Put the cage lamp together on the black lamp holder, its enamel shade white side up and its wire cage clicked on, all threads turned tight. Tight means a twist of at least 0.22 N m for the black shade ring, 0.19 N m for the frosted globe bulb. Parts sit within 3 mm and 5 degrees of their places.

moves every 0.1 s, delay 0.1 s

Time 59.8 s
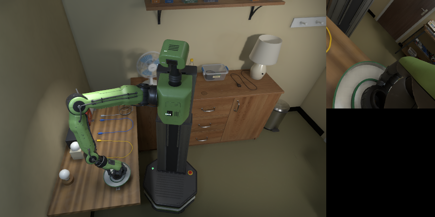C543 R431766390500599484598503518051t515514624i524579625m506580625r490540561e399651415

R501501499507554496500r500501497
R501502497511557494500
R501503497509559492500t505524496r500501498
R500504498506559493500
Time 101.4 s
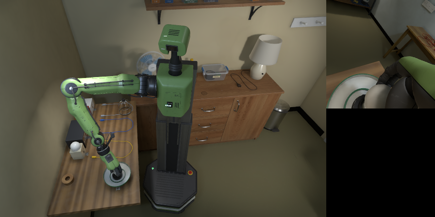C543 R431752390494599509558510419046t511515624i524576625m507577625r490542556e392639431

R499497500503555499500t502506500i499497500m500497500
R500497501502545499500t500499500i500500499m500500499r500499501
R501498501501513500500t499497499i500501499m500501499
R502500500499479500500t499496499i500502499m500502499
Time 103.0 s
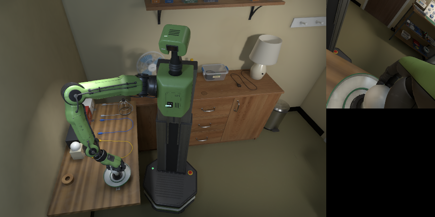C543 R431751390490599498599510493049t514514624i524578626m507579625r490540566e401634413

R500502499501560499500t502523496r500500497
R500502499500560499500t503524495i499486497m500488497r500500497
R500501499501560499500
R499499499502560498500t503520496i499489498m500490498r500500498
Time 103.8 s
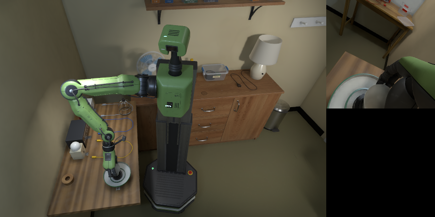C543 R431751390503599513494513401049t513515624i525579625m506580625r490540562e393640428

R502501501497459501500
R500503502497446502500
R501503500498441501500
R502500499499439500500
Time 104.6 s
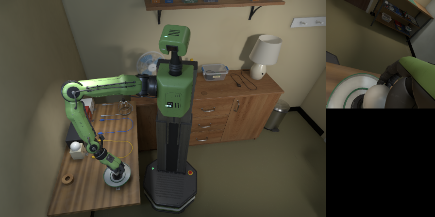C543 R431751390489599500598511481053t514513624i524581625m506582625r490540564e397635420

R500500502496476498500t501500500i500499500m500495500
R501500500503511502500t500505500i500498500m500499500
R500500499506540503500t500515498i499494499m500496499r500500498
R500500499505554501500t502524496i499490499m500492498r500500497
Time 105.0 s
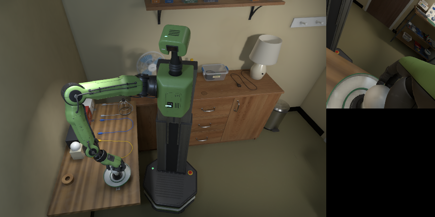C543 R432751390490599498599510497050t514514624i524579625m506578625r490540566e401634413

R500501499502559499500t502524495i499489498m500490497
R500502500500561499500t503524495i499487498m500488497r500500497
R500501500500560499500r500500497
R500499500502560498500i499489499m500489498
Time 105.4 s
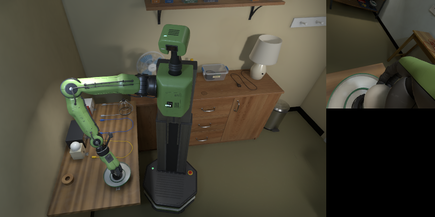C543 R431752390493599508564511424046t513516624i524578625m506578625r490540562e393639429

R499497500502556498500t502511499i499495500m500495499r500500499
R500497500502551499500t501500500i499500500m500499500r500500502
R501497500501528500500t500498500i500501500m500501500
R502499500500492500500t500496500i500502500m500502500
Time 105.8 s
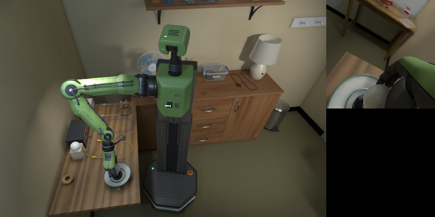C543 R431751390503599512494513401050t513515624i524580626m507580625r490540562e393640427

R502501501498463501500t500498500
R500503501497447502500i500501500
R501504501497441502500t500499500
R501501499499440501500
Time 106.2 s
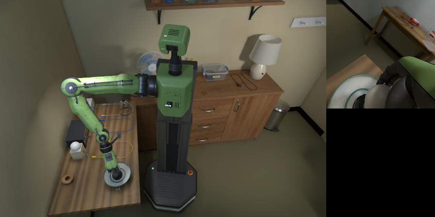C543 R431752390495599509546510412053t513513624i524581626m507582625r490540563e391641434

R502498500500440500500
R501497501500440501500t501500500r500500502
R501498502497442500500t502505500i499495500m500495500r500500503
R500499502493448498500r500500503
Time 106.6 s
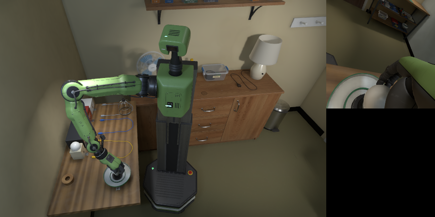C543 R431751390489599501597511477054t514512624i524581626m507582625r490540564e397636421

R500500502493461496500t501505500i500495500m500495500
R499500502496480497500t500507499i500497499m500498499
Rt500516498i499493499m500495498r500500497
Rt501524495i499489498m499491497
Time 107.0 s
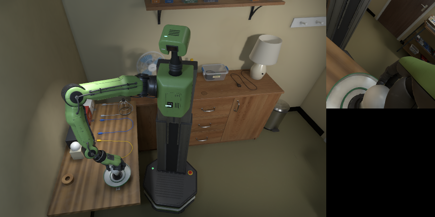C543 R431751390495599490598507521049t515515624i524579625m507578625r490540566e402635411

R501500501500500500500i499488498m499490497
Rt501523495i499486498m500489497r500500497
hold
R501499500502508501500i499487498r500500497
R501499499506525503500m500490498r500500497
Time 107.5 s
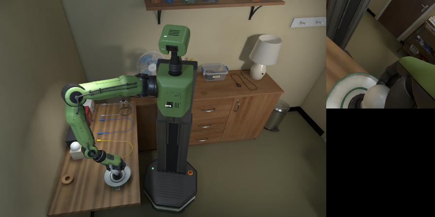C543 R431751390495599490598507521046t515516624i524578625m506577625r490540561e402635411

R501499499508541504500
R501500499506553502500r500501497
R500501499502558500500
R500502499500560499500
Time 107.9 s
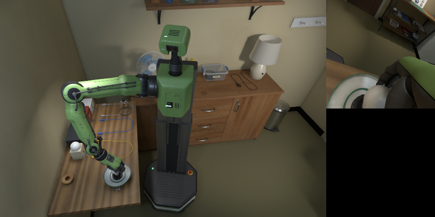C543 R432751390490599503595511472046t513515624i524577625m507577625r490541558e397635419

R500502500500560500500t504524495i498489498r500501499
R499500500502561499500
R499498500503558498500t503514498i499494499m500494499
R499497501503551499500t500501500i500499500m500499500r500499500
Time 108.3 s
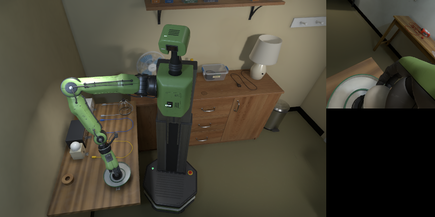C543 R431752390497599510541510409046t512516624i524577625m506577625r490542556e391641434

R500498501502534500500t500498500i500501500m500501500
R501499501501501501500t500496500i500502500m500502500
R501502501499471501500t500496500i500503500m500502500
R501504501497451501500i500502500
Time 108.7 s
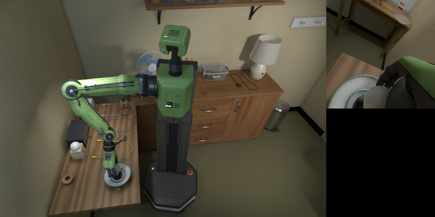C543 R432751390502599513504513401052t512513624i524579625m506580625r490541556e391640431

R501504501497443501500
R501501499498440501500
R502498499499439501500m500500499
R502497501500439501500
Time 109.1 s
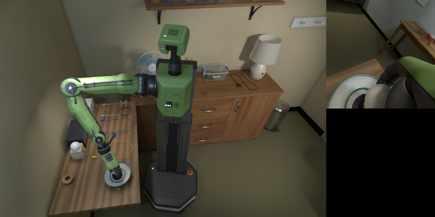C543 R431752390493599507567510426055t512511624i524581625m506582625r490541556e392640431

R501498502498441501500t503506500i500495500m500495500r500499510
R500499502495447498500m500496501
R500500502493460497500i500495500m500496501
R500500501499494499500t501504500i499498500m500499500
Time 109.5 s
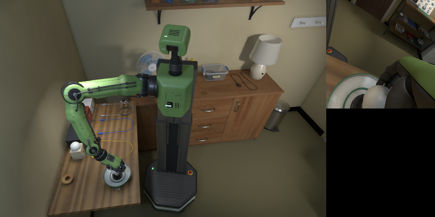C543 R432751390491599496600509499049t514514624i524579625m506579625r490540564e401634414

R500500500505527503500t499513499i499494500m500496499r500500498
R500500499507549502500t501522497i499490499m500492498r500500497
R500502499504558500500t502523495i499489498m500490497
R500503499501560499500t503524495i499487498m500488497r500500497
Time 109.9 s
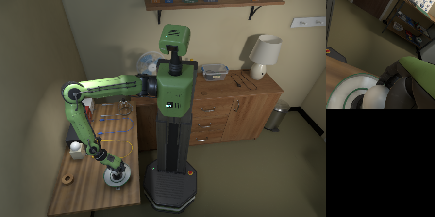C543 R432751390489599501597511478047t513516624i524578626m506578625r490540564e398635418

R500503500500560499500t503524495i498487498r500500497
R499501500501560499500t504525495
R499499500502559499500t503518497i499492499m500492499
R498498501503553499500t502505500i500498500m500498500r500500501
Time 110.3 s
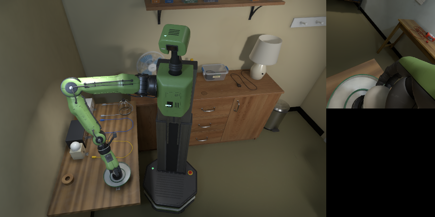C543 R432751390496599510547510412046t511516624i524577625m507577624r490540561e391641433

R499498501503543500500t500499500i500501500m500501500
R501499501501512500500t500497500i500502500m500501500
R502501500499479500500t500496500i500502500m500502500r500500501
R501503501497455501500
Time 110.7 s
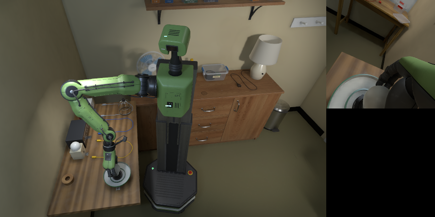C543 R432751390503599513495513401050t512514624i525579626m507579625r490540562e393639427

R501504502496444502500
R502502500498440501500
R502499499500440501500m500499499
R502497500500440501500
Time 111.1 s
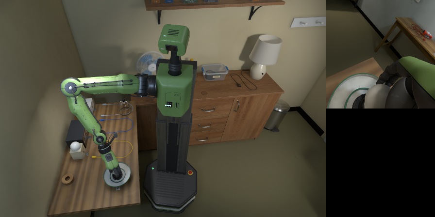C543 R431752390494600508562510422054t512512624i525581626m507582625r490540562e391640432

R501497502499440501500t503503500i499497500m500498500r500500504
R500499503496445499500t503505500i499495500m500496501
R499500502493453496500t502505500i499495500
R500500501497483498500t501501500i499499500m499500500
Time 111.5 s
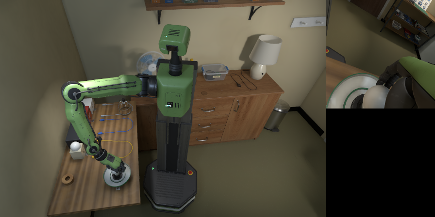C543 R432751390491599496600509502049t515514624i524579626m507579625r490540566e401634413

R501500500504518502500t500510499i499495499m500497499r500500499
R500500499506545503500t500519497i499491499m500493498r500500497
R500501499504556500500t502524495i499488498m500490497
R500502499501559499500r500500497
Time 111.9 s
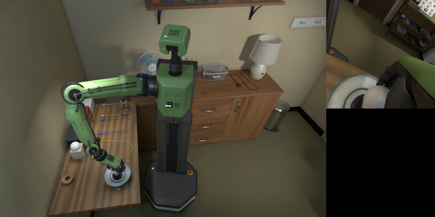C543 R431751390489599500598511483047t514516624i524578625m506578625r490540565e399635417

R500503499500560499500t503524495i498487498m499489498r500500497
R500501499501560499500
R499499500503560498500t503520497i499489499m500491499r500500498
R498498501503555498500t502509499i500496499m500497499r500500501
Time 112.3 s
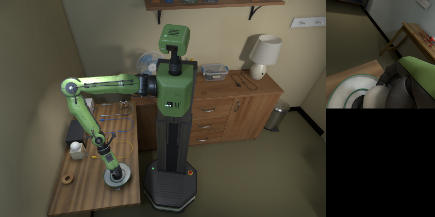C543 R432752390495599509552510415046t513516624i524577625m506577625r490540561e391641433

R499498501503548500500t500499500i500501500m501500500
R500498501501522501500t500497500i500501500m500501500
R502500500499487500500t499496500i500502500m500502500
R502502501498460500500
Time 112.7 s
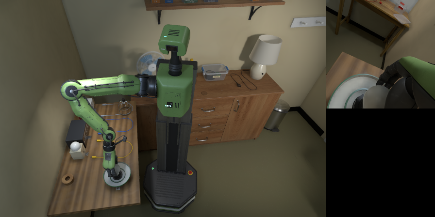C543 R431751390503599513494513401049t513515624i524579625m506579625r490540562e393639427

R501504501497447502500m500501499
R501503500497441502500
R502501499499440501500
R502498500500439501500
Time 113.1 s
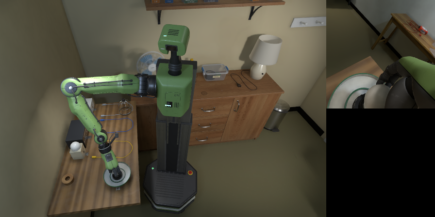C543 R431752390494599508557510418053t513513624i525581625m506581624r490540562e391641433

R501497501500440501500r500500501
R500498502497443500500t502506500i499495500m500496501r500500504
R500500503493449497500
R500500502493463496500i499495500m500496501
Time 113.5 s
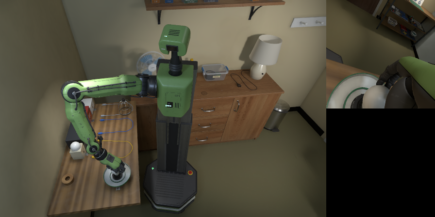C543 R431751390489599499599511489052t513513624i524580625m506580624r490540563e400635416

R500500501496482497500i500498500m500499500
Rt500513498i500495499m500496499r500500498
Rt500522496i499490499m500492498r500500497
Rt500524495i499489498m500491497
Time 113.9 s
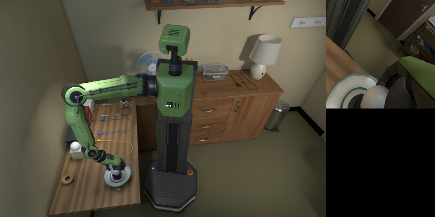C543 R431751390495599489598507521048t516515624i524578626m506578625r490540566e402635411

R501500500503510501500t500524495i499488498m500490497r500500497
R501500499507526504500t500524495i499487498r500500497
R501500499508543504500i499488498m500490498
R501500498505554501500r500500497
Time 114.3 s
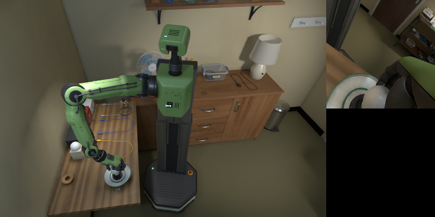C543 R431751390490599497600510498045t513517624i525577625m506577624r490540561e400635415

R500502499501559499500
R500503499500560500500
R500502499501560500500t504523495i498490498r500501498
R499500499503560499500
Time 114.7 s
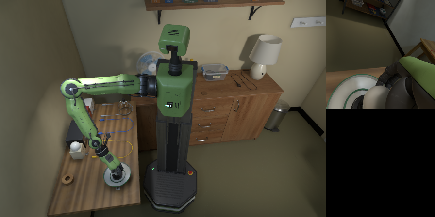C543 R432752390493600506573510433045t512516624i525577625m506577624r490540559e392639430

R498498500503557498500t503512499i499495500m500495500r500500499
R498498501503551499500t499500500i501500500m500499500r500499501
R500498501502530500500t499498500i500501500m500501500
R501500500500495501500t500496500i500502500m500502499
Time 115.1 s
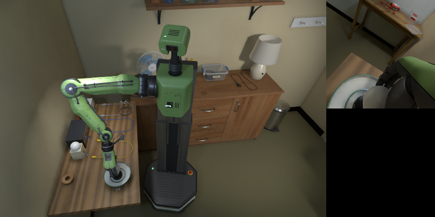C543 R431751390503599512503512401046t512517624i525578625m507579625r490541558e392640431

R501503500499465501500t501496500i500503500m500502500
R500504501497449502500i500503500m500502500
R501504501497442502500t501498500m500501500r500500502
R502501500499440501500m500499500
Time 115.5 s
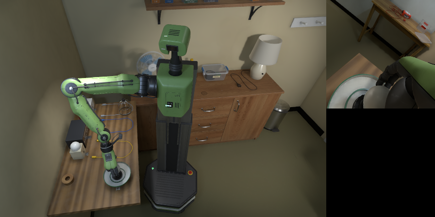C543 R431752390497599511534511407053t512512624i525581625m507581625r490540558e391641434

R502498500500439500500r500500501
R501497501500440501500t500499500
R501498502498442500500t502505500i499495500m500495500r500500506
R500499502494448498500
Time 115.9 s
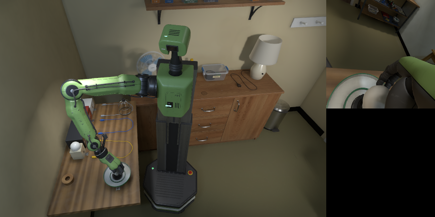C543 R431751390490599503593511465054t512511624i525581625m507580625r490540560e396636421

R500500502492460496500t502505500i499495500m500499500
R500501502495478497500t501502500i499499500m500499500
Rt501511499i499495500m500496500r500500499
Rt500520497i499491499m500491498r500500497
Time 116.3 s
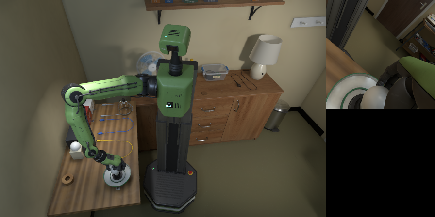C543 R432751390495599490598507520049t515514624i524578625m507578625r490540566e402635411

Rt500523495i499489498m499489497
R500500500501502500500t501525495i499488498r500500497
R500501500502505501500m500489497r500500497
R501501499504510503500
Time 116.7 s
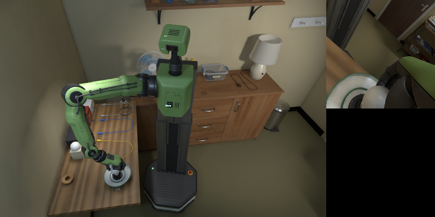C543 R431751390495599490598507520045t515516624i523577625m506576625r490540563e402635411

R501500498505517503500r500500497
R501500498504522503500t503525494i499489498
R500500499503524502500r500501497
R500499499501521501500
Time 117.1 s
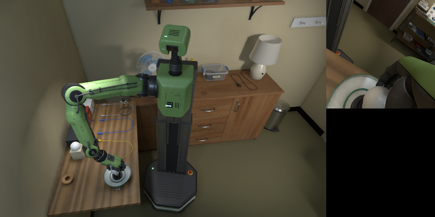C543 R432751390490600498600510500045t511516624i524576625m507576625r490540559e401634413

R500499498500513501500t507525494r500501498
Rt509525495r500501498
hold
R500500498500501501500t510525495m498488497r500501499
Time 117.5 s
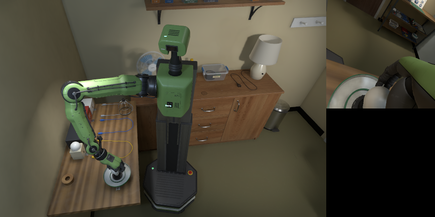C543 R432751390490600501598510481044t509517624i525576625m507577625r490542557e399635417

R500500499500507501500
R500500499501521500500
R500501499501533500500t510525494r499501500
R500502499501538500500
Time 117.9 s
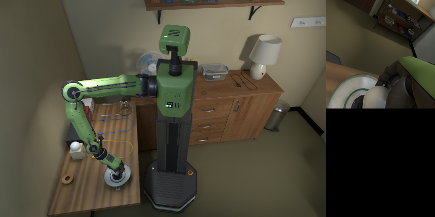C543 R432751390490600503595510470044t510517624i525576625m506577624r490542556e397636420

R500502499500534500500t514525495i497489498
R501502501500520500500
Rt517524495i497487498m500492499
R503501504
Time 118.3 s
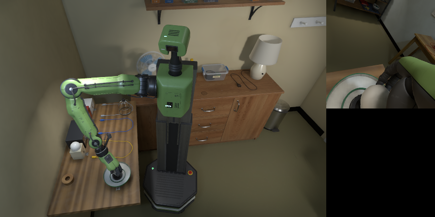C543 R431752389493600506574510434042t506518623i525576625m506574624r489543556e392639429

Rt519524495
R503502505501504500500
R503502504501511500500t520524494
R503502504500517500500t521524494
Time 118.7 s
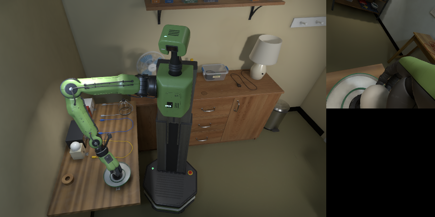C543 R431752389493600506573510432041t506518623i525576625m506574624r489543556e392639430

R503502505500520500500
R505501507500517499500i497486497m500495498
R507501507501510499500
Rt509519496i499488498
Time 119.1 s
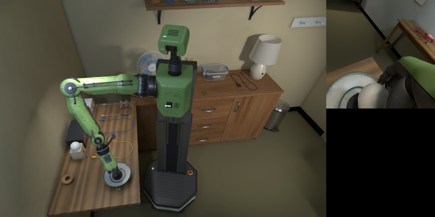C543 R429752388493600507555510417037t507521623i524577625m506570624r489543556e391640433

hold
hold
Rt507511499i500493499m500498500
Rt502502500i500499500m500499500
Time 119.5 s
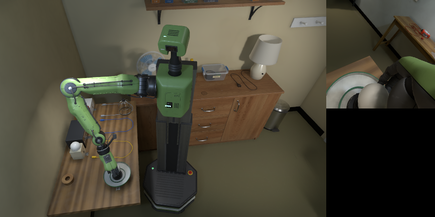C543 R430752388494600508552510415036t505522622i523577625m505570623r489543556e391641434

Rt501498500i500501500m500501500
Rt502497500i500502500m500502500
Rt503496500i500503500m501503500
Rt505493501i500506500m501505500r500499502
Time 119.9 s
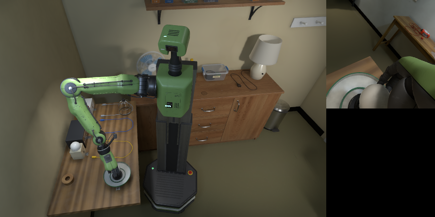C543 R430752389494600508552510415042t502519622i523579625m505573624r489543556e391641434

Rt509489502i500509500m502511501r500499505
Rt512489502i500505500m502512501
Rt508495501i500501500m501510501r501499505
Rm500502500r501499505
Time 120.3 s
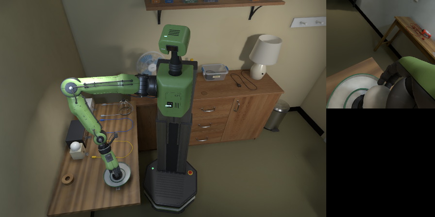C543 R431752390495600508552510415062t511508624i523587625m506584625r489542560e391641434

R500500500t500502500m500498500
Rr500499503
Rr500499502
hold
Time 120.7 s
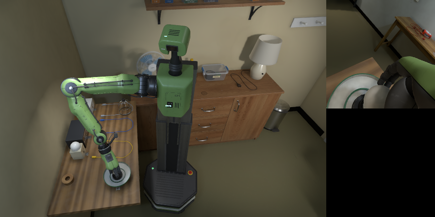C543 R431752390494599508552510415062t515508624i523586625m507585625r490540565e391641434

hold
R500499500
R500494500e500494500
R500486500e500486500
R501478500e500480500
R501472501e500476501
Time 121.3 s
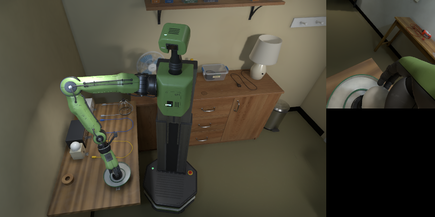C543 R431749390495599508552510415062t515508624i523586625m507585625r490540566e391638434

R500470501e500476501
R499471501e500476501
R498473502e500477500
R498474502e500477500
